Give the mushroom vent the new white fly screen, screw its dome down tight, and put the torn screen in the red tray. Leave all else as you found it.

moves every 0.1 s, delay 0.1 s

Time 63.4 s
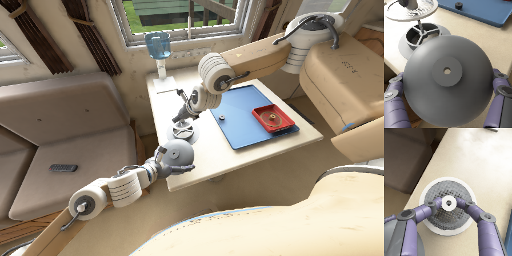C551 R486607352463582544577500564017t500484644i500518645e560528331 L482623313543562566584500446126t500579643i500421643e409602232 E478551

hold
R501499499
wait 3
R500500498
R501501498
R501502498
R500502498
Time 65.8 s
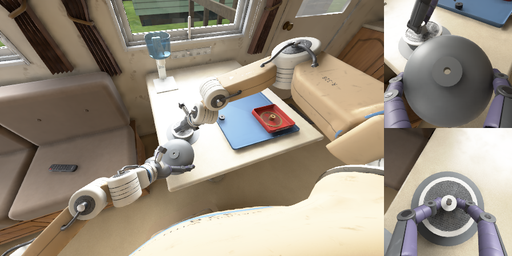C551 R487623352464582544577500564017t500485644i500518645e560539332 L482623313543562566584500446126t500579643i500421643e409602232 E478551

hold
hold
Rt500520491i500469485
R500499499500499500500t500501500i500499500
Rt500498500i500502500
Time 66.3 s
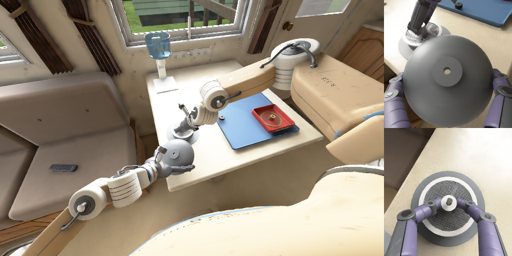C551 R487623352463582544577500564017t500484644i500518646e560539332 L482624313543562566584500446126t500579643i500421643e409602232 E478551

R501498499500500500500t500496500i500503500
R502493497t500489500i500509500
R503486495t500473501i500525500 L500498500
R505477492t500467501i500532500 L501495504
R508470491500502500500i500525500 L502492511
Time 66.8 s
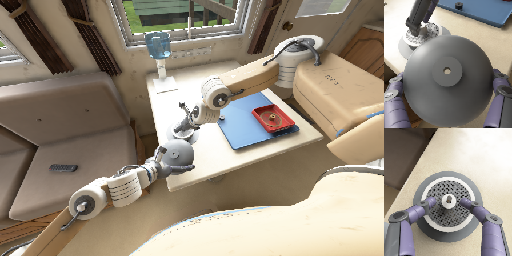C551 R487620351463582544577500564054t500464646i500535647e561538332 L482623313543562566584500446126t500579643i500421643e409602232 E478551

R515470495496507502500t500488500 L503489518
R522476502490513503500 L504486523
R532484512483524505500e526486497 L505485528
R539491520478534507500 L505485531
R540496523476540507500 L504488532
